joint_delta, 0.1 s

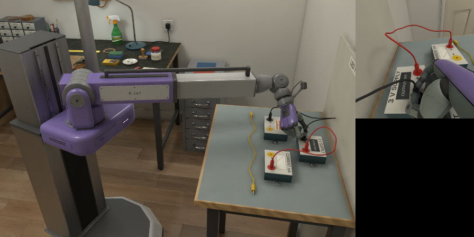R joints -35 87 286 -50 -78 147, 831 350 52, 68 11 -72, 4 -99 -11, 0, tips 18 36 103, 19 57 103, 6 34 83, -8 30 75, -18 31 66. Torso joints 585. Base. Camera 948 -793 800, -44 73 -53, 87 50 -3

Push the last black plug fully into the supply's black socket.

R499499499500500501500t504526481i506477480m501498496r500499496l502500496 B500500500
